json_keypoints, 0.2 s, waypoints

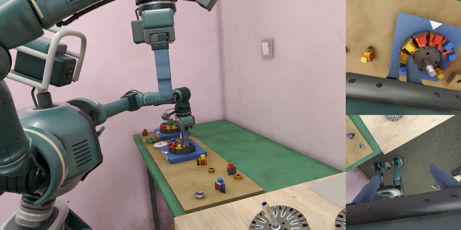R 385 -298 410, 0 0 -100, 0 -100 0, 110. L 443 308 86, 0 0 -100, -24 97 0, 14. Base. Camera 389 -768 465, 1 97 -23, 99 -3 -10
{"right": {"points": [385.1, -298.2, 530.4, 385.1, -233.1, 410.5, 385.1, -363.1, 410.4]}, "left": {"points": [442.9, 307.9, 205.7, 438.6, 324.3, 85.6, 446.9, 291.3, 85.7]}, "base": [0.0, 0.0, 0.000]}

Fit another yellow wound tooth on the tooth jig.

{"right": {"points": [385.2, -298.5, 530.4, 385.2, -233.4, 410.4, 385.2, -363.4, 410.3]}, "left": {"points": [442.9, 307.9, 199.6, 440.3, 317.5, 79.7, 445.2, 298.1, 79.6]}, "base": [-0.3, 0.2, 0.000]}
